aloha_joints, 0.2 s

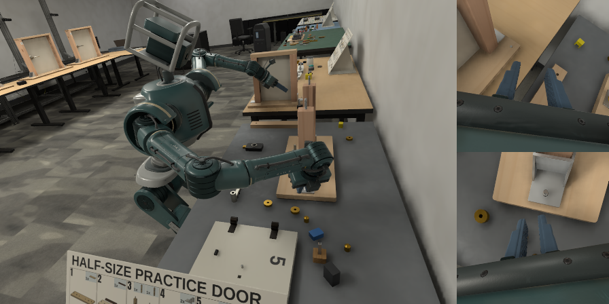R joints 81 39 -86 73 114 -83 -84, 517 -163 817, -21 45 -87, 91 42 0, 17. L joints 56 120 -67 125 59 -37 57, 374 553 935, 70 31 -65, 41 -91 1, 38. Torso joints 282. Base. Camera 568 -900 1378, -32 82 -48, 95 29 -14
[0.981, 2.099, -1.162, 2.190, 1.026, -0.653, 0.988, 0.34, 1.415, 0.674, -1.501, 1.266, 1.983, -1.442, -1.468, 0.16, 0.282, 0.000, 0.000, 0.000]

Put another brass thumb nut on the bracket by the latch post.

[0.980, 2.100, -1.161, 2.190, 1.028, -0.654, 0.987, 0.34, 1.406, 0.832, -1.504, 1.402, 1.988, -1.363, -1.355, 0.49, 0.281, 0.000, 0.000, 0.000]
